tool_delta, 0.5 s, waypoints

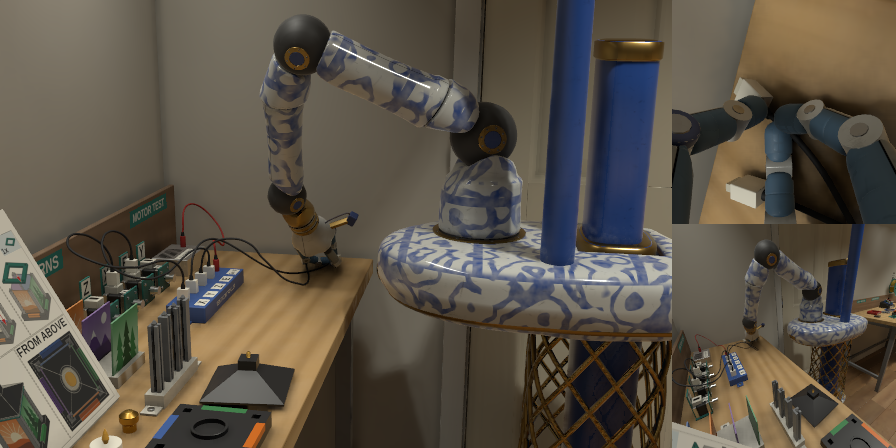R -13 499 1647, 32 71 63, -31 71 -64, 6, tips 0 -21 147, 6 -2 143, -6 -1 143. Base. Camera 510, 0 25 97, 100 0 0

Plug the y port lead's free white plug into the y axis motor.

R499495493500500500521t500506500i513517505m486516505 B500500500
